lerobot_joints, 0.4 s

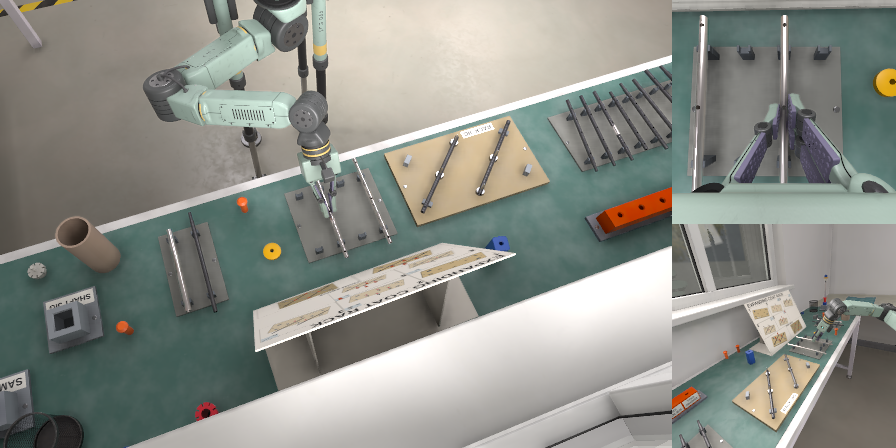R joints 66 93 -72 124 -102 86 55, 731 -22 42, 50 3 -87, 5 -100 -1, 10. Torso joints 589. Base. Camera 1230 -176 1094, -39 14 -91, 29 96 2
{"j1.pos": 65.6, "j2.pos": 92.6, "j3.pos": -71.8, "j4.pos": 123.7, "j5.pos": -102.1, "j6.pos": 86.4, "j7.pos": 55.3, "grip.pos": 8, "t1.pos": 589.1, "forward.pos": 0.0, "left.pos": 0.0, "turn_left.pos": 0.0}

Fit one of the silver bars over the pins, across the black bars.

{"j1.pos": 63.8, "j2.pos": 96.0, "j3.pos": -67.1, "j4.pos": 120.8, "j5.pos": -96.7, "j6.pos": 88.5, "j7.pos": 51.9, "grip.pos": 0, "t1.pos": 589.2, "forward.pos": 0.2, "left.pos": -0.1, "turn_left.pos": 0.0}
